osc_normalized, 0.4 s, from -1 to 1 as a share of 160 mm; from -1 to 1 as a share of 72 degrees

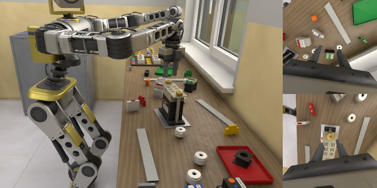R 523 -78 195, 0 0 -100, 79 61 0, 40. L 535 299 231, 0 0 -100, 63 77 0, 48. Base. Camera 490 -1053 502, -9 92 -39, 99 11 3

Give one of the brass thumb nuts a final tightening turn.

[0.175, -0.488, 0.114, 0.002, 0.001, 0.208, 0.27, 0.000, 0.000, 0.000, 0.000, 0.000, 0.000, 0.12, 0.000, 0.000, 0.000]
